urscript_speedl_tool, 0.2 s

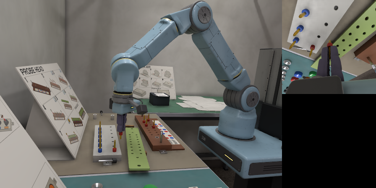R -51 225 604, -1 100 0, 55 0 84, 3. Base. Camera 306, 1 17 98, 100 -7 0

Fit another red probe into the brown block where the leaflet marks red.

speedl(in_tool([-0.051, 0.234, -0.014, 0.00, 0.00, 0.00]), a=5)
rq_move(255)
set_base([0.000, 0.000, 0.00])
